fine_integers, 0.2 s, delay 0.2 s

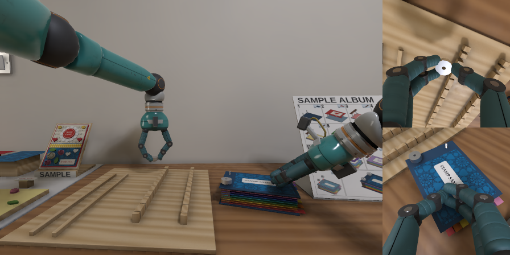R 625 133 64, 14 76 -63, 98 -18 1, 0, tips 0 -5 145, 12 4 146, -12 3 145. L 603 506 69, 1 -1 -100, 76 -65 1, 14, tips 0 14 143, 12 -17 145, -12 -16 145. Base. Head 36 4. Camera 172 53 212, 81 58 -8, 58 -81 0
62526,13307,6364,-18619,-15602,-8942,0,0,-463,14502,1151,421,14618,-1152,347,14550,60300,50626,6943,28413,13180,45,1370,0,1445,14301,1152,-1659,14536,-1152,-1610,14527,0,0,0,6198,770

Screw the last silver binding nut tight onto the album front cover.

62502,13302,6062,-18639,-15606,-8886,0,0,-280,14451,1151,275,14567,-1152,318,14585,61971,45078,8672,22173,22109,-130,0,0,-468,13381,1151,121,13819,-1151,-41,13946,-6,-2,0,6195,773
